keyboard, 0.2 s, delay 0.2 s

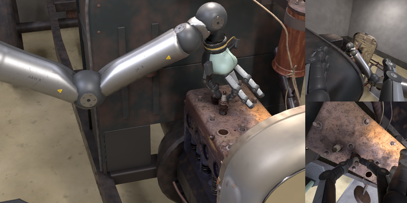R 185 670 1095, 20 98 5, 79 -13 -60, 15, tips 0 -17 144, 23 99 132, 0 15 147, -23 93 137. L -155 298 1313, 73 11 -68, -66 -16 -73, 126, tips 0 76 145, 23 -74 147, 0 -74 147, -23 -74 147. Camera 782, -1 53 85, 100 1 0

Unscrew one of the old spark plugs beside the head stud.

R> x15 thumb 0 2 -1 middle 0 -1 -2
